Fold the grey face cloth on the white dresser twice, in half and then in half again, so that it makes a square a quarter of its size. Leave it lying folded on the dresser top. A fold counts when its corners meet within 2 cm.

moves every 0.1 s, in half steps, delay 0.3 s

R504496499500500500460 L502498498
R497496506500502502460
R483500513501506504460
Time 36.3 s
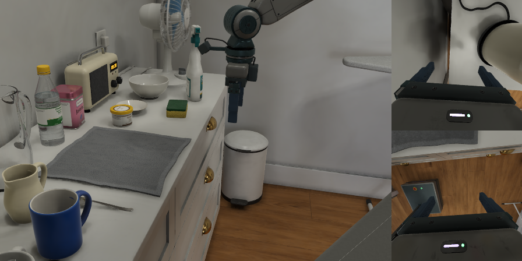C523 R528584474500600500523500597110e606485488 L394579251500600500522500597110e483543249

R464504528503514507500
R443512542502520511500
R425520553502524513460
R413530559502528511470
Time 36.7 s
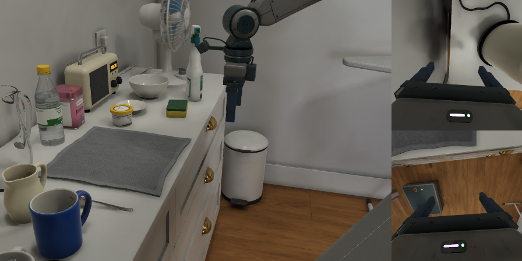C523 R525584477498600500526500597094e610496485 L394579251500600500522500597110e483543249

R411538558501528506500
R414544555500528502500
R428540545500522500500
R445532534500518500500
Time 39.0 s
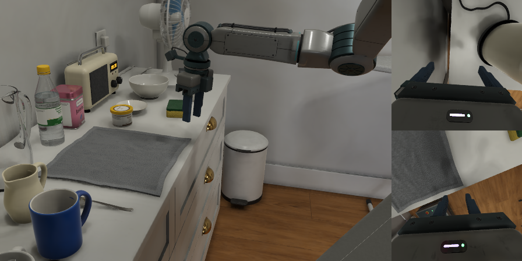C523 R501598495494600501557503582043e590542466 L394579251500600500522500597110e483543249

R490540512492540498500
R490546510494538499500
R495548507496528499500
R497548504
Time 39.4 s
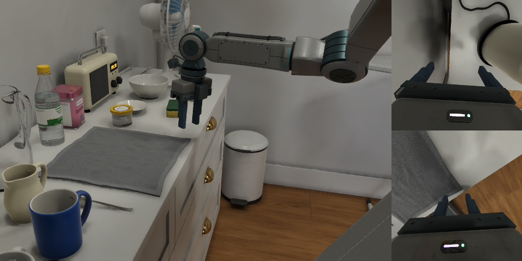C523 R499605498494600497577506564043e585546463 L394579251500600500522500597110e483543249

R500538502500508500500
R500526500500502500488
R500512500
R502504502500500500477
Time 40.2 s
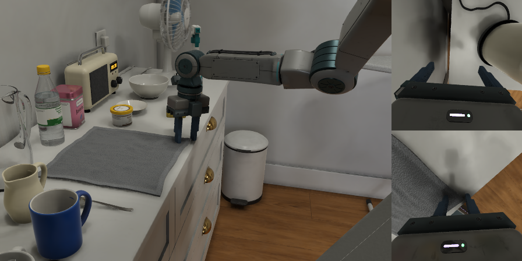C523 R497615499494600496584507553021e580550459 L394579251500600500522500597110e483543249

R499498506500500500490
R499498504500500500491
R500498502500500500497
hold
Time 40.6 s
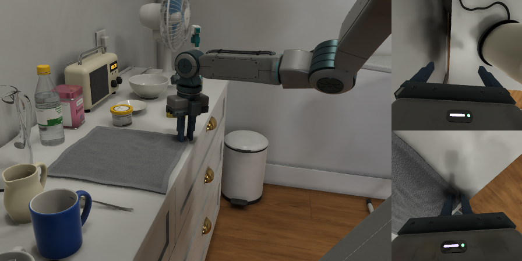C523 R497615501494600496584507553010e579549459 L394579251500600500522500597110e483543249

hold
hold
hold
hold
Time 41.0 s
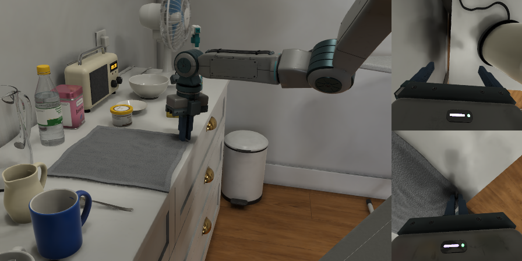C523 R497615501494600496584507553006e578549459 L394579251500600500522500597110e483543249

R502500498500500500490
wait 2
R500496498
R495484495502500498500
R486468489503500496500
R465450479505500495500
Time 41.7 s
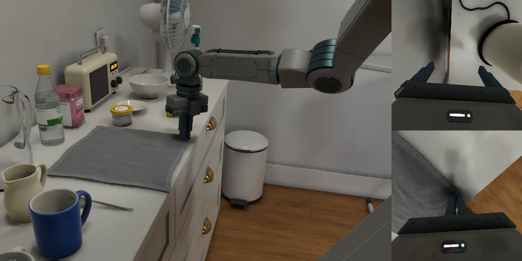C523 R497615501494600496584507553004e578549459 L394579251500600500522500597110e483543249

R447440467505498493500
R429444456505488493500
R422454450505478495500
R425468447503468496500
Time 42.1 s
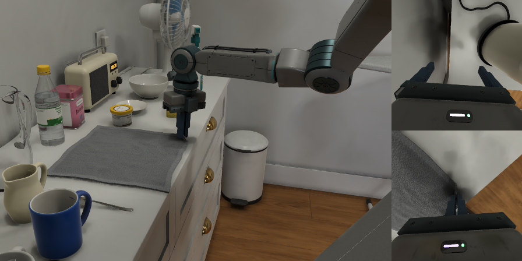C523 R493610499496600497584504554004e574550458 L394579251500600500522500597110e483543249

R433478448502460498500
R441484448500456498500
R445488447500454500500
R452488444500454500500
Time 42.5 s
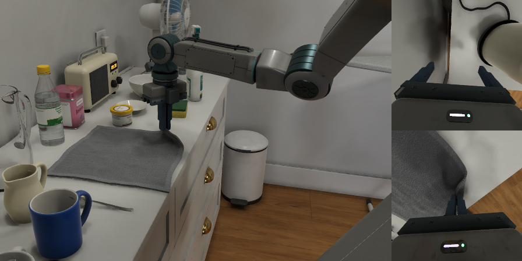C523 R479603490500600500575500567004e561553452 L394579251500600500523500597110e483543249

R457490439500454500500
R466488434500454500500
R474486432500454500500
R485482430500454502500
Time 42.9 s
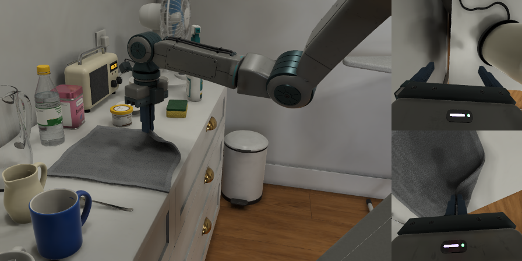C523 R471602482500600500557500582004e552555446 L394579251500600500522500597110e483543249

R495480430500454500500
R507478430500454500500
R517476432500454500500
R527472436501454504500
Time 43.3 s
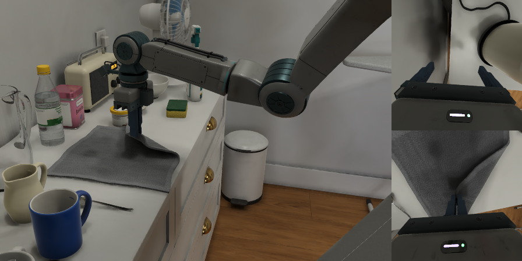C523 R466599470500600500530500595004e550558439 L394579251500600500522500597110e483543249

R534472439502456509500
R543470447502456511500
R548472454502456509500
R550474465503460507500
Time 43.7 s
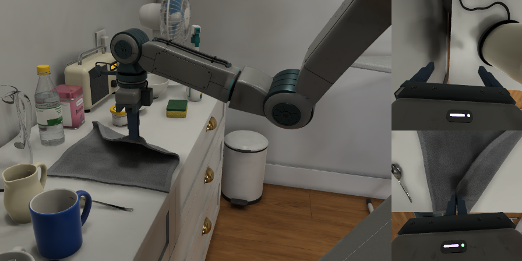C523 R468596460499600501507499600004e555562435 L394579251500600500522500597110e483543249

R546478474502466502500
R532484484502478500500
hold
R507496497500496500500
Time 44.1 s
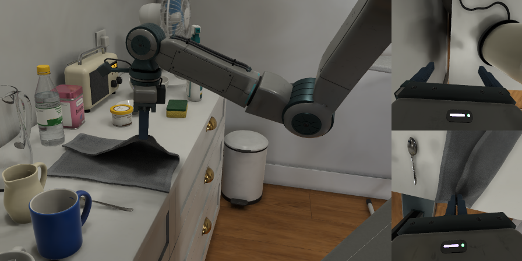C523 R476591452493600502480497598004e564565434 L394579251500600500522500597110e483543249

hold
hold
hold
R515496495501494504500
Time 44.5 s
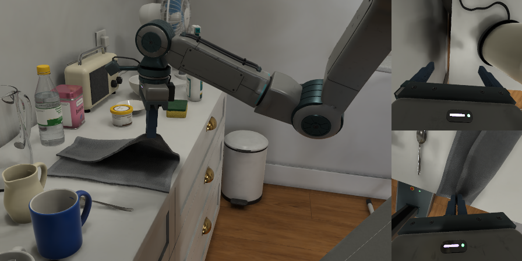C523 R478590451493600502475497597004e566565435 L394579251500600500522500597110e483543249

R527498487502490509500
R534514474503484507500
R531534463502480498500
R523552456500478490500
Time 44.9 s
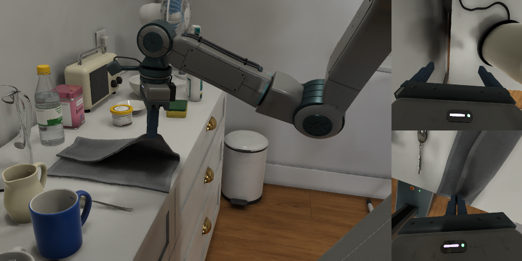C523 R480590450491600502473496596004e569566435 L394579251500600500523500597110e483543249

R513564456497480483500
R508568461497482485500
R506564467498482487500
R505554474499484494500
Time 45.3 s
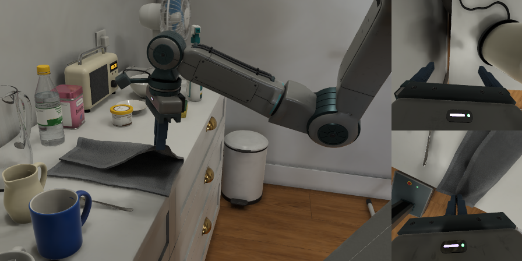C523 R484598443495600501462497592004e572569428 L394579251500600500522500597110e483543249

R505544483500486498500
R504528491
R503512494500496500500
R500502498
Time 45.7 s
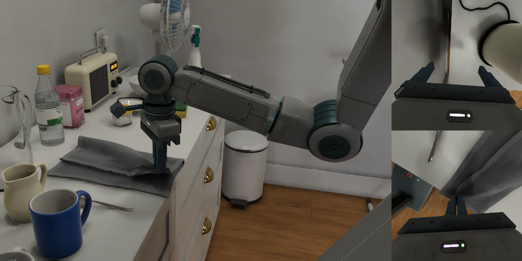C523 R484608439500600500453500588004e571572420 L394579251500600500523500597110e483543249

hold
hold
hold
R500482508500500502500
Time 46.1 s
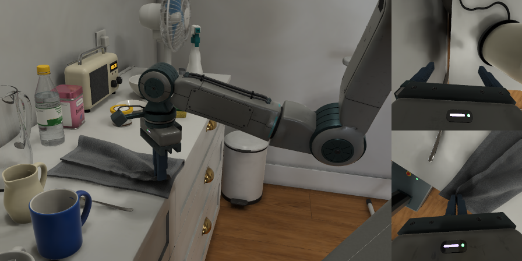C523 R484610438500600500452500588004e571573419 L394579251500600500522500597110e483543249

R499466516501502506500
R497444524502502509500
R501432529502504511500
R504424531502506511500
R511426529500506508500
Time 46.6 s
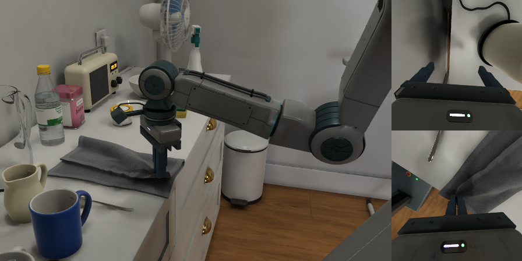C523 R484607439498600500452499588004e572572422 L394579251500600500522500597110e483543249

R516442513502506513500
R521462498501506515500
R518480491
R512490492501504506500
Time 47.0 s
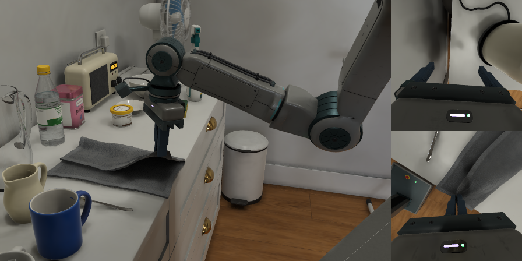C523 R484595444492600502455495589004e574568431 L394579251500600500522500597110e483543249

hold
hold
hold
hold
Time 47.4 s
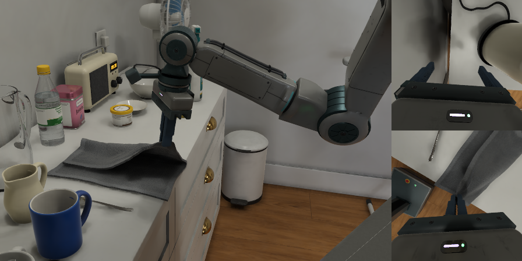C523 R487591443487599503458492591004e579568433 L394579251500600500522500597110e483543249

hold
hold
R504498501
hold
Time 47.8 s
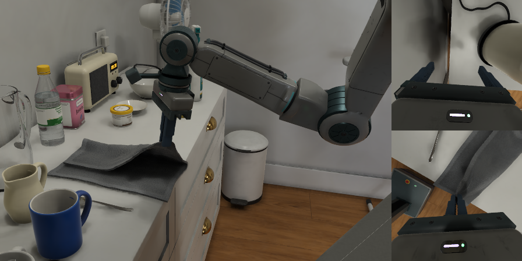C523 R487592443487599503459492591004e579568433 L394579251500600500522500597110e483543249

hold
R498510489499500496500
R496524477500502492500
R493542462496502487500
R491554453497504483500
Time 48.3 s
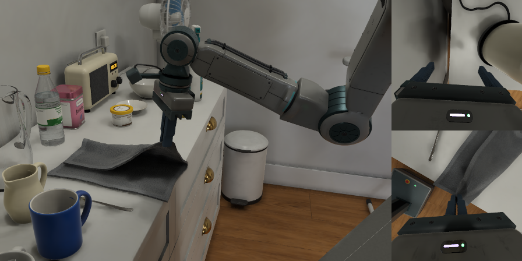C523 R487592443487599503459492591004e579568432 L394579251500600500522500597110e483543249

R490562455497504483500
R491564460497504485500
R495556473498504491500
R499546482
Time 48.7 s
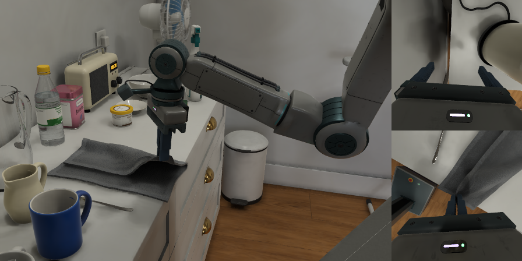C523 R485601436496600501460498592004e573572421 L394579251500600500522500597110e483543249

R502528490500504500500
R503514496
hold
R502500500500500500500
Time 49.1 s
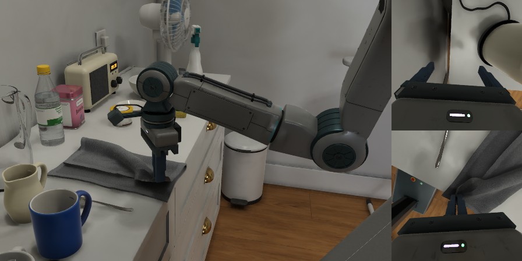C523 R484609432500600500462500592004e571574414 L394579251500600500522500597110e483543249

hold
hold
R501498496
R502498492
R500498488
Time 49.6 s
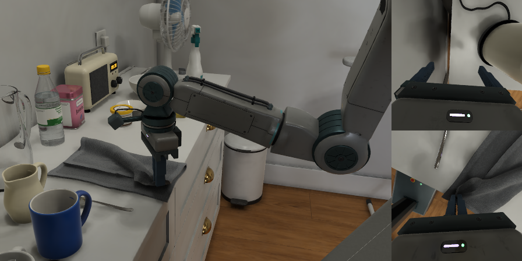C523 R484610432500600500462500593004e571574414 L394579251500600500522500597110e483543249

R500498488
hold
R501498496
hold
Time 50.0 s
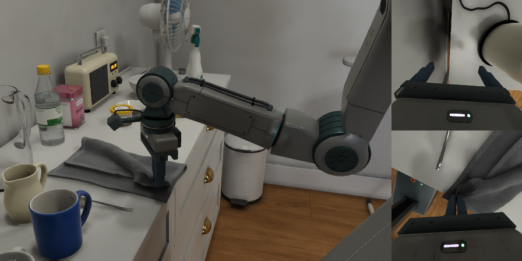C523 R484610431500600500462500593004e571574412 L394579251500600500522500597110e483543249

hold
hold
R502498500500500500532
hold
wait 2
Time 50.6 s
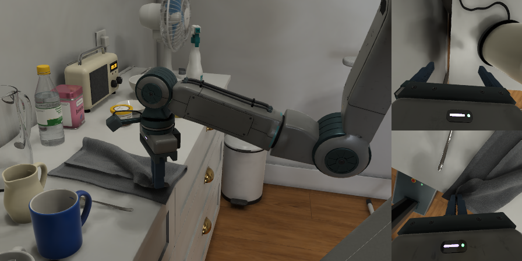C523 R484610430500600500462500593004e570575412 L394579251500600500522500597110e483543249

hold
hold
R502486500
R502470500
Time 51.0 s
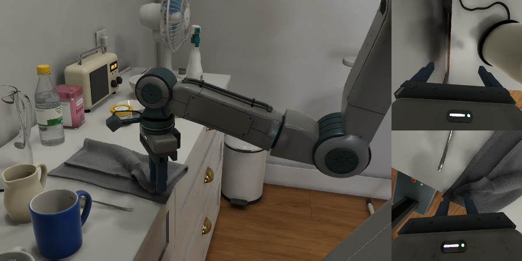C523 R484610430500600500462500593036e570575412 L394579251500600500522500597110e483543249

R488456508500508502504
R461454521499520504500
R437462533499534504500
R419474541499542506500
R410484544501546506500
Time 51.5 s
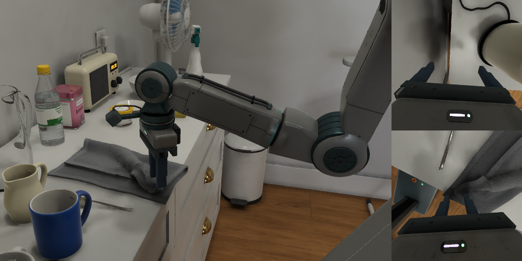C523 R482605431499600500466499594036e568574414 L394579251500600500522500597110e483543249

R407490547501548506500
R410490546498548508500
R410490546498548508500
R409490548498548508500
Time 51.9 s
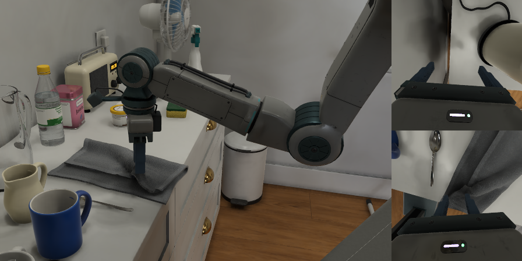C523 R469602438497600501488499599040e554569418 L394579251500600500522500597110e483543249

R407490547498548508500
R414490543498544508500
R428492535498536508500
R450492525499526506500
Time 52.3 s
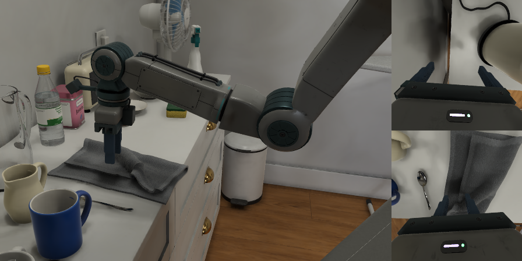C523 R453601446493600501516500599040e541563421 L394579251500600500522500597110e483543249

R475494515
hold
hold
hold
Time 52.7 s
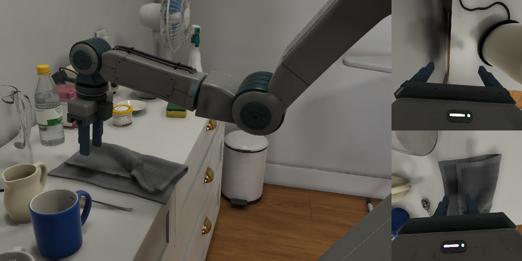C523 R442600452490600502536502593040e532557423 L394579251500600500522500597110e483543249

hold
R499508506501498496494
R496522511500496490500
R490540519501494484500
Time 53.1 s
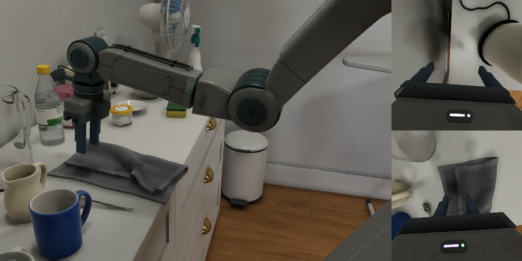C523 R441600453490599502537502593040e532557423 L394579251500600500522500597110e483543249

R488552520499494482500
R491552515501494486500
R496546509
R502534502
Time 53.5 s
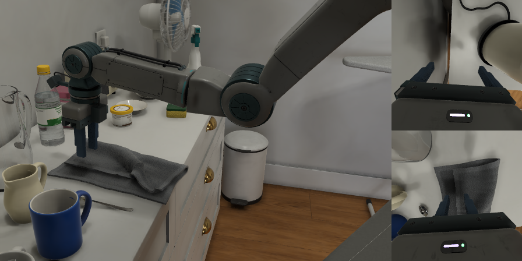C523 R440606455497600502534499594034e526553423 L394579251500600500522500597110e483543249

R506522503500500500491
R505510505
R505504507500500500491
R504500509
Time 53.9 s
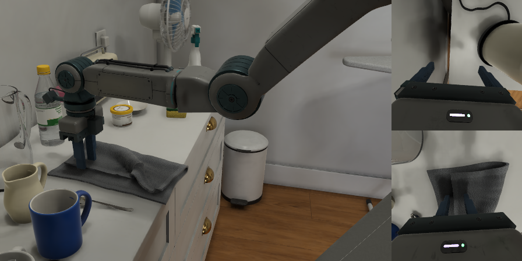C523 R439613456501600502533498594025e523551423 L394579251500600500522500597110e483543249

R504498511500500500493
R506498511
R506496511500500500497
R506498511
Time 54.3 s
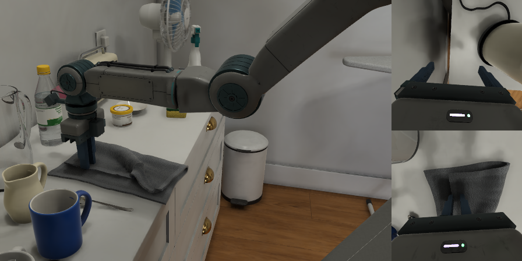C523 R439614458501600502533498594008e523551424 L394579251500600500522500597110e483543249

R506498509500500502507
hold
R504496503
hold
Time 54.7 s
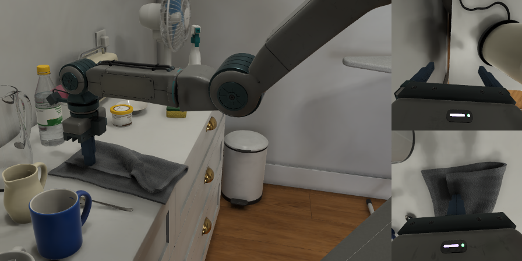C523 R440614460501600502533498594000e524550425 L394579251500600500522500597110e483543249

R502498500500500500495
hold
hold
hold
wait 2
